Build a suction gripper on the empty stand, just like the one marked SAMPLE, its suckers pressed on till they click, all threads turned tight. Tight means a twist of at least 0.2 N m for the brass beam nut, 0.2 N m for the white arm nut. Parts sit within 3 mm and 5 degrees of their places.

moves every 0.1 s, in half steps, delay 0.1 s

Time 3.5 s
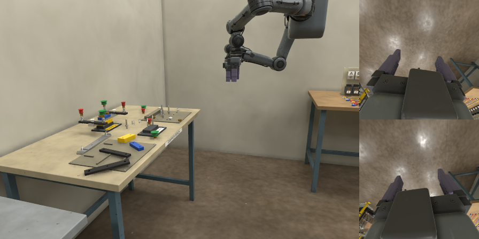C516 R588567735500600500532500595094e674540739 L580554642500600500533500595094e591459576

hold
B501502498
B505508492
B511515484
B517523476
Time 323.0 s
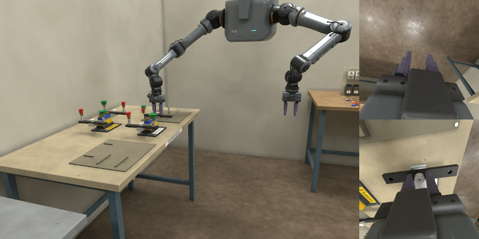C516 R461615691501600500596499473035e496512746 L655603622500600500404500529041e716490631

hold
R500500500500500500475
hold
hold
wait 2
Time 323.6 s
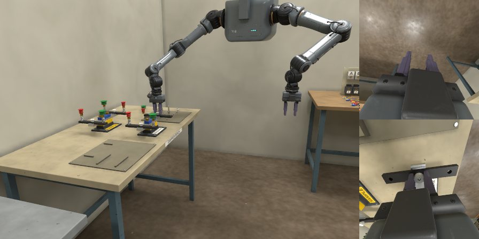C516 R461615691501600500596499473025e496512746 L655603622500600500404500529041e716490631

hold
R500500500500504500500
R500500500500516500500
R500502500500534500500
R500502500500564500500
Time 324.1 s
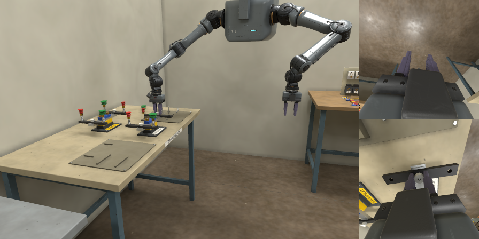C516 R461615691501600500594499465024e497512746 L655603622500600500404500529041e716490631

R500502500500590500500
R500502500502602501500
R500502500502604501500
R501502498500606500500
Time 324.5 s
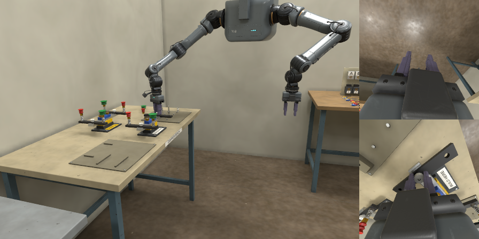C516 R461615692501600500551500414024e499515747 L655603622500600500404500529041e716490631

R501502498500606500500
R501502498502604501500e519524503
R501502498502604501500
R501502498500604500500
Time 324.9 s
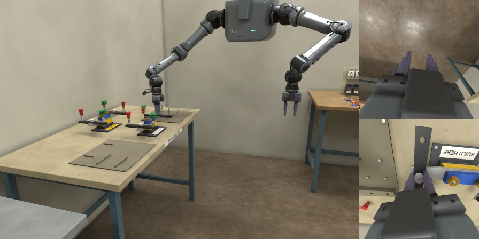C516 R461615692500600500474500403024e503520749 L655603622500600500404500529041e716491631

R502502497501606498500
R502502497501606498500
R502502497500604500500
R502502497500604500500
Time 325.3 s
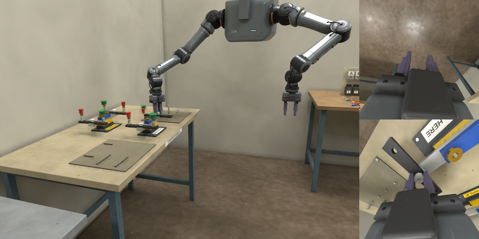C516 R461615692500600500413500451024e507524749 L655603622500600500404500529041e716491631

R502502497501604498500
R501502496500604500500e535526495
R501502496500604500500
R501502496500606500500
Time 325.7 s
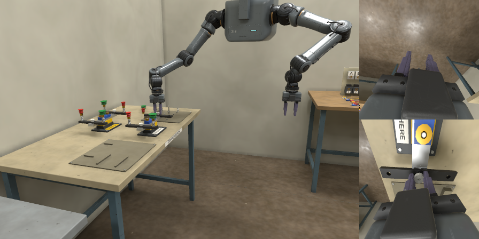C516 R461615692500600500404500527024e514529748 L655603622500600500404500529041e716490631

R501502496500606500500
R501502496500606500500
R499502497500604500500
R499502497500604500500
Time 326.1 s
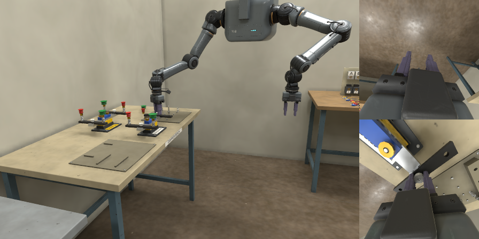C516 R461615692501600500452500588024e522535747 L655603622500600500404500529041e716490631

R499502497500606500500
R499502497500606500500
R499502497502604501500
R499500497503604499500
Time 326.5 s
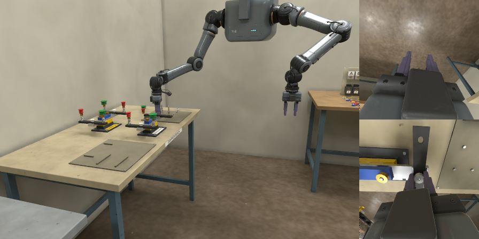C516 R461615692500600500529500596024e530538744 L655603622500600500404500529041e716490631

R501500498500604500500
R501500498500606500500
R501500498501600498500
R501500498501578498500
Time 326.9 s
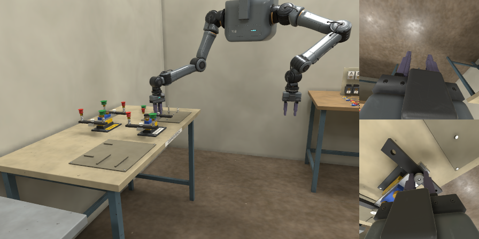C516 R461615691500600500588500547024e534538741 L655603622500600500404500529041e716490631

R501500498501552498511
R503500499501528498500
hold
hold
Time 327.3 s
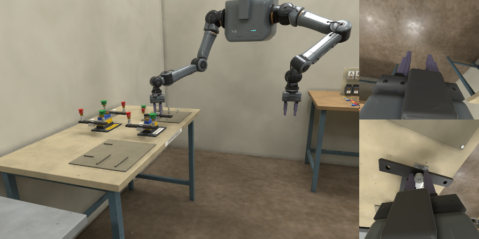C516 R461615691501600500599499515033e535538739 L655603622500600500404500529041e716490631

R500500500500496500500
R498500499500484500500
R500500500500466500500e493504514
R499500502500436500500
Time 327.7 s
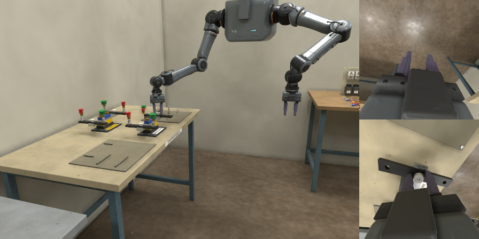C516 R461615691501600500597499524035e534539740 L655603622500600500404500529041e716491631

R499500504500410500500
R500500500498398499500
R498500499498396499500
R498500499498396499500
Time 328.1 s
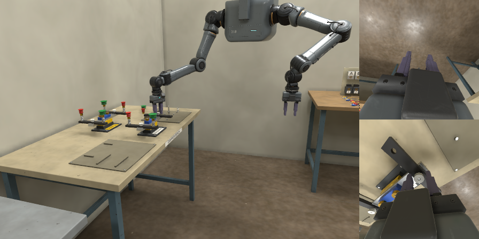C516 R461615691501600500560499580035e530538744 L655603622500600500404500529041e716491631

R500500500498398499500
R500500500498398499500
R500500500498398499500e462482510
R498498499498398499500
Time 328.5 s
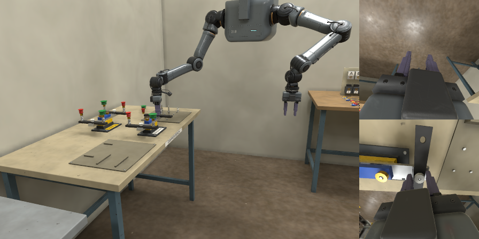C516 R461615691500600500486500599035e524536746 L655603622500600500404500529041e716491631

R499498502498398499500
R500500500498396499500
R500500500498396499500
R498500499498398499500
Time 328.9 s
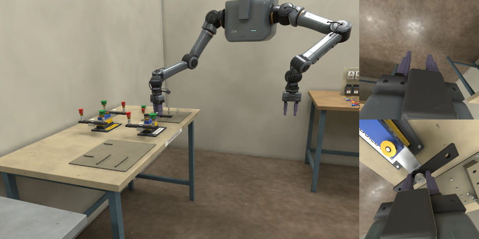C516 R461615691500600500419500559035e515531748 L655603622500600500404500529041e716491631

R498500499500398500500
R500500500500398500500
R499500502498398499500
R499498502498398499500
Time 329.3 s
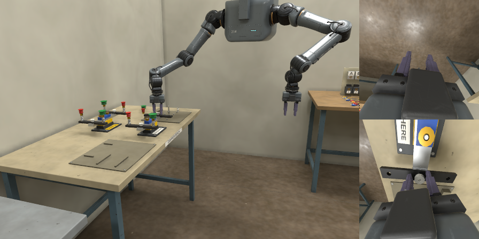C516 R461615691500600500401500484035e508525749 L655603622500600500404500529041e716491631

R500500500500396500500
R501500498500396500500
R500500500500398500500
R499500502500398500500
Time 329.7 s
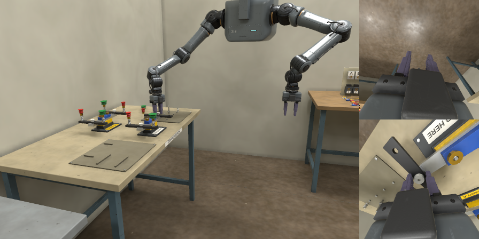C516 R461615691500600500442500418035e503520748 L655603622500600500404500529041e716491631

R498498499498396499500
R501498498498396499500
R500500500500396500500
R500500500500396500500
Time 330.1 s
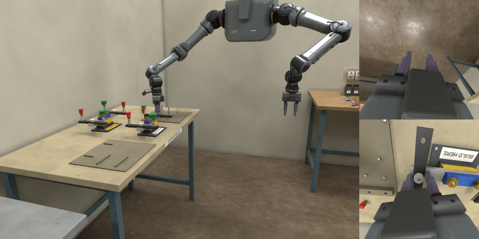C516 R461615691501600500527500404035e499516748 L655603622500600500404500529041e716491631

R498498499500398500500
R498498499498396499500e492488497
R500500500498400499500
R500502500500424500500
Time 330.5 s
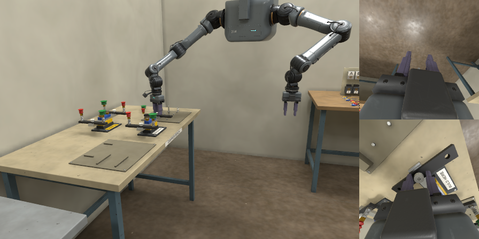C516 R461615691501600500582499443035e497513747 L655603622500600500404500529041e716490631

R500500500500450500500
R500500500500474500500
hold
hold
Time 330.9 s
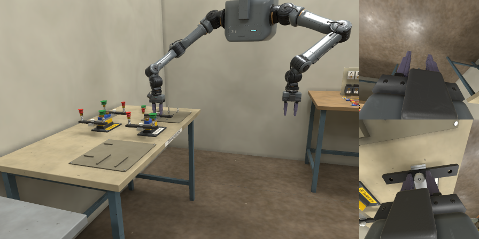C516 R461615692501600500596500473035e496512746 L655603622500600500404500529041e716491631

hold
hold
R500500500500500500475
hold
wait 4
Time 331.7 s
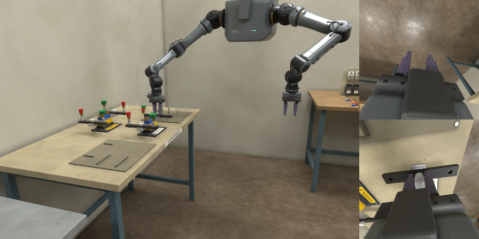C516 R461615691501600500596499473025e496512746 L655603622500600500404500529041e716491631

R500500500500504500500
R500500500500516500500
R500502500500534500500
R500502500500564500500
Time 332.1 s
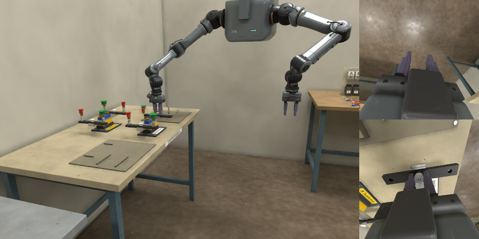C516 R461615691501600500593499465025e497512746 L655603622500600500404500529041e716491631

R500502500500590500500
R500502500502602501500
R500502500502604501500
R501502498500604500500
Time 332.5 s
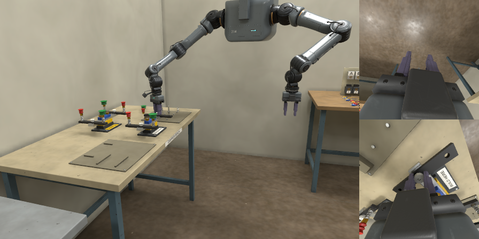C516 R461615692501600500551499414025e499515747 L655603622500600500404500529041e716491631

R501502498502606501500
R501502498503606499500
R501502498500604500500e521524502
R501502498500604500500
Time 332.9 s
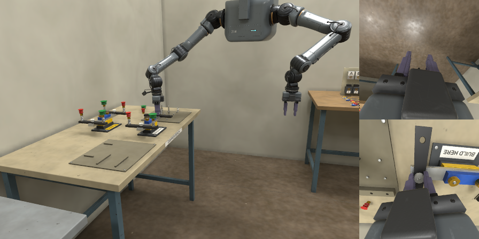C516 R461615692501600500474500403025e502519748 L655603622500600500404500529041e716491631

R502500497500606500500
R502502497501606498500
R502500497501604498500
R502500497500604500500
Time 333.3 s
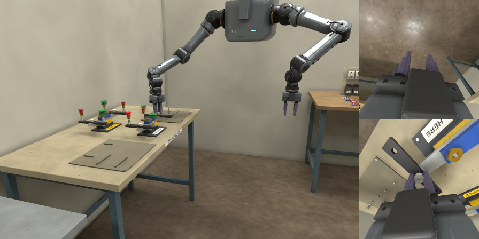C516 R461615692501600500413500451025e507524749 L655603622500600500404500529041e716491631

R502500497500604500500
R501500496501604498500
R501500496501606498500
R501500496500606500500
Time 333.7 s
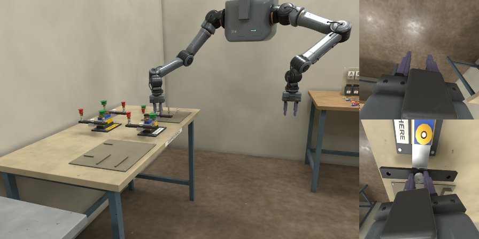C516 R461615692501600500404501527025e513529748 L655603622500600500404500529041e716491631

R501500496500606500500e542530495
R501500496500606500500
R499500497500604500500
R499500497502604501500
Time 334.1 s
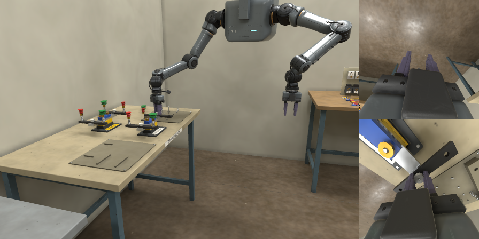C516 R461615692501600500452500588025e522535747 L655603622500600500404500529041e716491631

R499500497502604501500
R499500497500604500500
R499500497500606500500
R499500497503606499500
